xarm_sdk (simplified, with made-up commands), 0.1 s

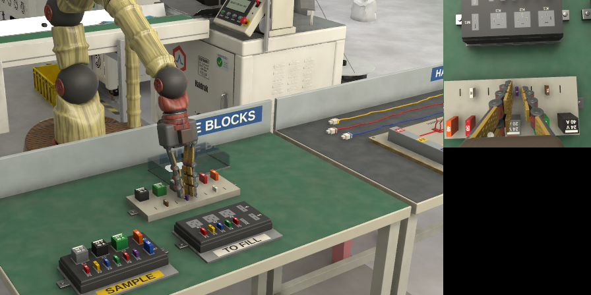R 576 177 46, 24 6 -97, 24 -97 0, 17. Base. Camera 2072 -308 848, -85 33 -40, 35 93 2
arm.set_servo_cartesian([576.0, 176.9, 45.9, -180.0, -14.0, 13.6])
arm.set_gripper_position(109)
base.move(0.0, 0.0, 0.0)

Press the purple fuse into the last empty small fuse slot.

arm.set_servo_cartesian([575.7, 176.7, 43.1, -180.0, -13.9, 13.7])
base.move(-0.1, 0.0, 0.0)
